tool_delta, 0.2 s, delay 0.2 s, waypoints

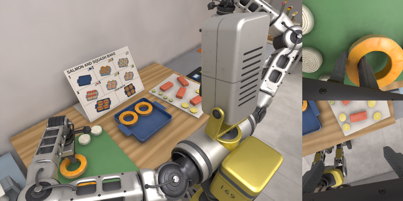R 303 331 789, 0 100 0, 77 0 64, 110. L -312 699 428, 0 100 1, 29 1 -96, 22. Base. Camera 755, 2 65 76, 100 -3 0

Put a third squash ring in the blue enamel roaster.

R499500501 L581472480500499470490 B500500500
